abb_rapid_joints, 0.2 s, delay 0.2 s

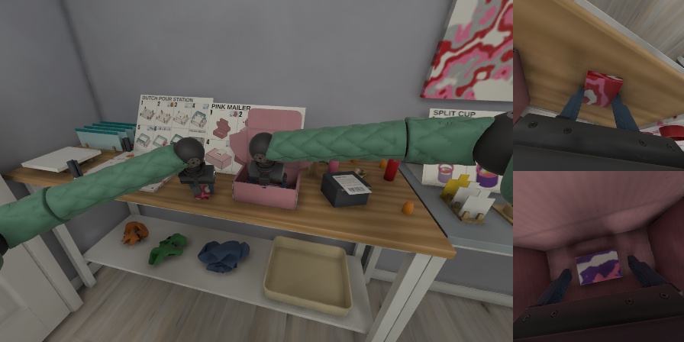R joints 103 14 -104 97 74 -75 88, 807 145 25, 43 -1 -90, -1 -100 0, 102. L joints 60 63 -54 120 57 -93 -116, 744 376 17, 44 12 -89, -26 97 0, 50. Torso joints 480. Base. Camera 151 27 447, 85 21 -47, 24 -97 0
T_ROB_R: MoveAbsJ [102.5,13.6,-103.7,97.1,74.3,-75.5,87.6], vmax, fine, tool0;
T_ROB_R: g_MoveTo 102.0;
T_ROB_L: MoveAbsJ [59.9,62.8,-53.8,120.4,57.5,-92.6,-116.5], vmax, fine, tool0;
T_ROB_L: g_MoveTo 50.0;
Set_torso [480.3];
Set_base [0.0,0.0,0.0];

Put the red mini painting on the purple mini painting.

T_ROB_R: MoveAbsJ [106.9,17.1,-100.2,99.5,79.9,-76.5,78.7], vmax, fine, tool0;
T_ROB_L: MoveAbsJ [63.0,60.9,-52.9,120.5,59.5,-96.0,-116.8], vmax, fine, tool0;
T_ROB_L: g_MoveTo 40.1;
Set_torso [481.4];
